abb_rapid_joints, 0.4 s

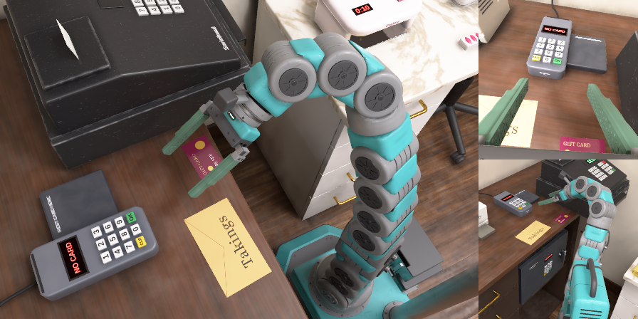R joints 72 2 1 7 58 38 142, 396 -217 1017, 80 8 -59, 10 -100 0, 80. Torso joints 93. Camera 486 121 1713, -23 -40 -89, -90 44 4
MoveAbsJ [72.4,1.9,1.0,7.1,57.7,38.2,142.1], vmax, fine, tool0;
g_MoveTo 80.0;
Set_torso [93.0];

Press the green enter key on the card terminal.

Stop;
